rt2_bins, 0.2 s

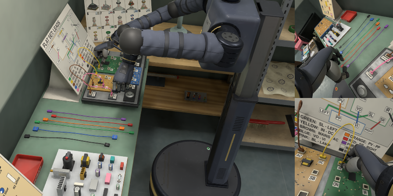R 606 -202 827, 7 30 -95, 99 -12 4, 0, tips 14 39 125, 16 55 126, 6 45 63, -10 43 56, -22 42 51. L 460 92 913, 3 -13 -99, -29 -95 12, 10, tips 17 -29 107, 17 -65 108, 6 -44 74, -10 -40 66, -21 -39 60. Base. Camera 308 1279 1899, 1 -76 -65, -99 -8 7

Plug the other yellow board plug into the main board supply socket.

0 128 128 128 128 128 128 255 128 128 128 128 128 128 128 128 128 128 128 128 128 128 128 111 145 95 141 132 159 227 128 128 128 128 128 128 128 128 128 128 128 128 128 128 128 128 128 128
